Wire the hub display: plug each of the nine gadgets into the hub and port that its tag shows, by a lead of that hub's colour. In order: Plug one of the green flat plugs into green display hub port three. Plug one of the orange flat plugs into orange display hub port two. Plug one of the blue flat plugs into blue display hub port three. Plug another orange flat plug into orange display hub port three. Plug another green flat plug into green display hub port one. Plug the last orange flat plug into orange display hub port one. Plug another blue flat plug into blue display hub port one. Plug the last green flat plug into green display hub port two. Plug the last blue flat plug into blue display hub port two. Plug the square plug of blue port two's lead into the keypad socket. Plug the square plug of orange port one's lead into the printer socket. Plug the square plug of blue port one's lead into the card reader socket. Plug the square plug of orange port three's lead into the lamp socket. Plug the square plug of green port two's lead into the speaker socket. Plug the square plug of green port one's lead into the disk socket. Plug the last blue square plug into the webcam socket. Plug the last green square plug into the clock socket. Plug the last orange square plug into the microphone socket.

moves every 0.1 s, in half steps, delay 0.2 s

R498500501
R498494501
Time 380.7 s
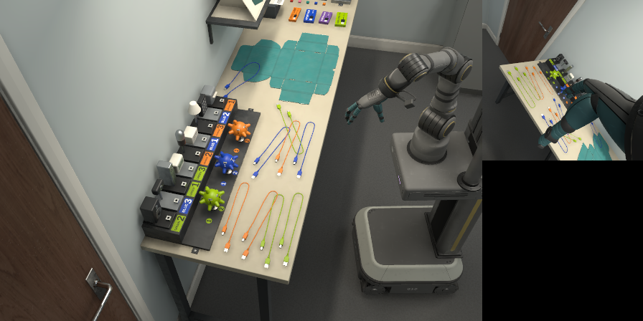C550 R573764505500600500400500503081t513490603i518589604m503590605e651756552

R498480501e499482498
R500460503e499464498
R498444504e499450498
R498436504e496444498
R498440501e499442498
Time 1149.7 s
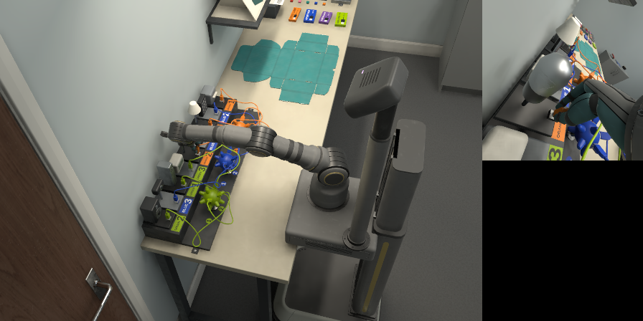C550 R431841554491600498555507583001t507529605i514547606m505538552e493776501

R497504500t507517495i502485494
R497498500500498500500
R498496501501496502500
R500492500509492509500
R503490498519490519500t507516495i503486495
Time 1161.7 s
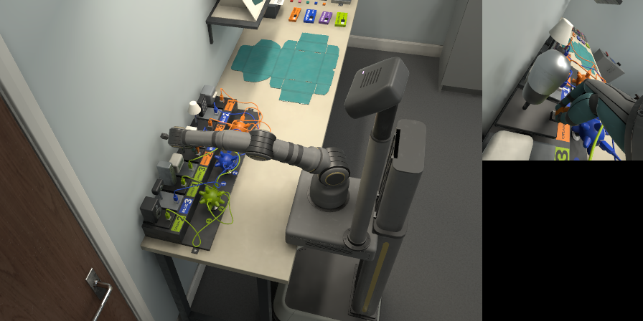C550 R430842554488599508560501580000t504530604i514546606m505538552e492778498

R498524501500498500500t511530488i505473486
R497524502500494500500t512532486i506471484
R497526502500492500500t512532485i506470483
R497526502502490499500
R497528502502494499500
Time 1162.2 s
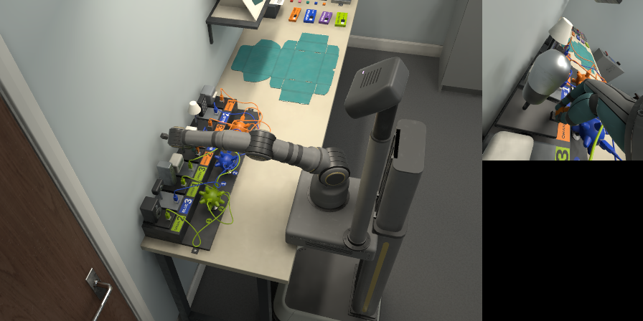C550 R430842554487599508560501580000t504530604i514546606m505538552e492778498

hold
hold
R500528503500498500500
hold
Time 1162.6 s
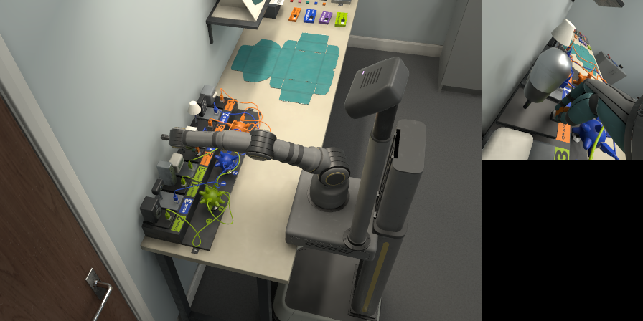C550 R430842554488599508557501582000t504530604i514546606m505538552e492777498

hold
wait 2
R498528501500502500500t512535483i506468481
R498530501500506500500i507467480
R498530501500508500500t513536482
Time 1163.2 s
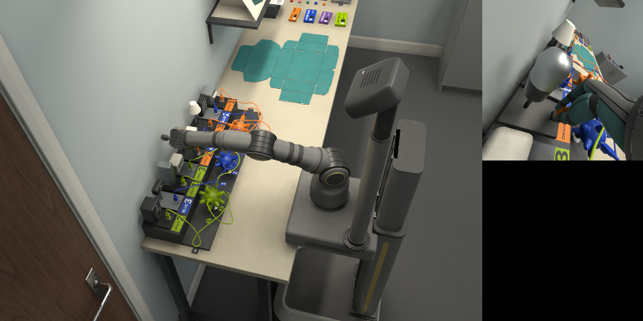C550 R430842554487599508557501582000t504530604i514546606m505538552e493777498

R498530501500510500500
R501528502
hold
R501524502
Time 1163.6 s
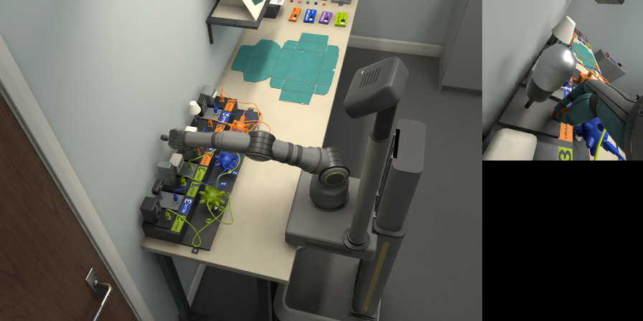C550 R429843554487599508560501580000t502531604i515543605m505538551e492778498

R503524500
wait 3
R501514502
R501506502t514534483i505471481
R502504503t512525490i503480489m500499504
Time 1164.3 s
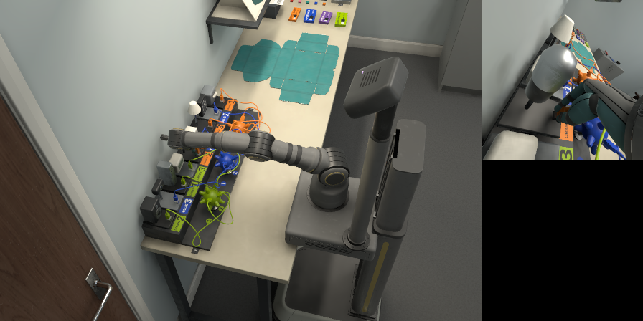C550 R429843554487599508561501579000t502531604i515542605m505538551e492779498

R502504503t511505498i500502498m500499505
Rt508487501i495533509m500497508
Rt508485501i495535509m500499509
Rt508486501i495537508m500499508
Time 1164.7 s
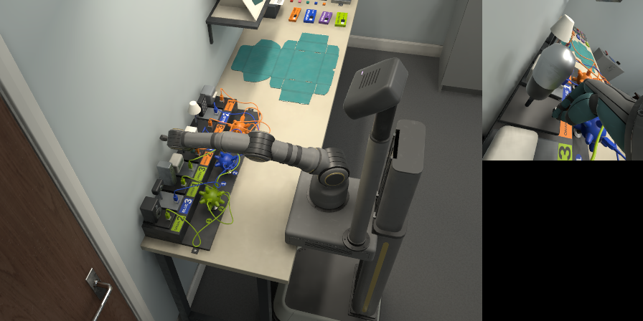C550 R429843553487599508561501579000t506532603i517528597m505538554e492778498

Rt503493500i495536505m500500507
Rt500498500i498516501m500501508
R501508502i500498500
R503494500i501490500m500502508
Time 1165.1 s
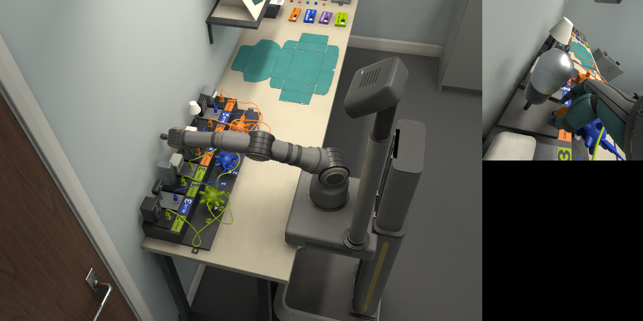C550 R430842554488599508561501579021t513519604i512568605m505535559e492778498

R506476501t500501500m500502507
R510446497i501495500m499502506
R515416497m499502504
R522398494m499502502
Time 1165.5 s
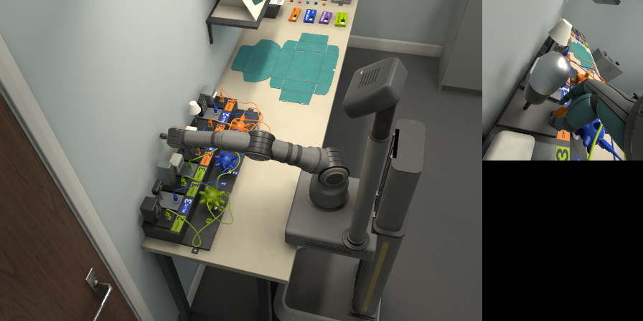C550 R430840554488599508561501579017t513519604i512561605m506536564e492778498

R529392492m500501498
R540396491m500499496
R551398488
R564408486m500499498
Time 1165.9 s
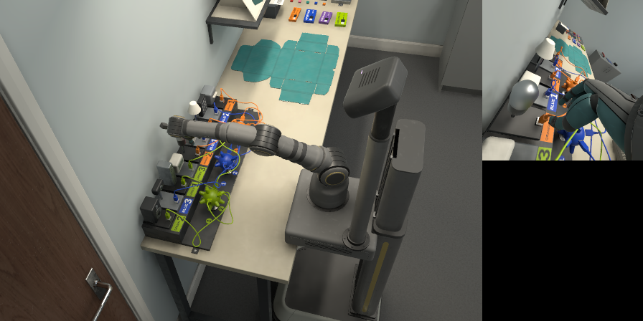C550 R433825553487599508561501579017t513520604i513559605m505538565e496771497

R573420481
R585436478
R596448475
R603462472
